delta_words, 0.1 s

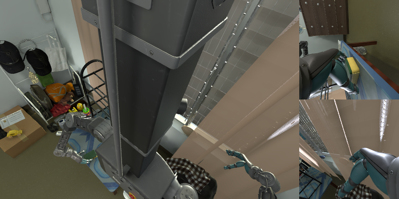R 564 900 334, -69 68 27, 47 13 87, 96, tips 15 -12 123, 21 106 124, 4 106 125, -13 107 122. L -363 1389 494, 65 58 49, -59 -3 81, 87, tips 15 5 124, 21 -98 125, 4 -98 126, -12 -99 122. Base. Camera 1794, 9 77 64, 99 -11 0

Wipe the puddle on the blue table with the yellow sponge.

R right 0t500500500i500500500m500500500r500500500 L right 1 down 1 near 2 tipaway 0 close 16t500487500i500512500m500511500r500512500
